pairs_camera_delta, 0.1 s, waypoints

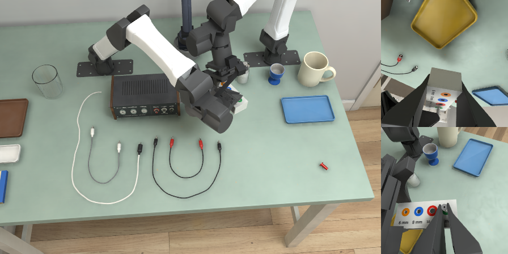R 140 -92 1061, 57 -1 82, 66 61 -45, 10. L 91 -130 1133, 21 83 52, 82 -44 37, 47. Camera 998, -1 -52 -86

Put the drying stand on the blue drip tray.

R: position x=+1 y=+2 z=+2 rotation rx=-0.3 ry=+0.3 rz=-0.2 grip=-3 | L: position x=+0 y=+0 z=+0 rotation rx=+0.8 ry=-0.1 rz=+0.1 grip=-4
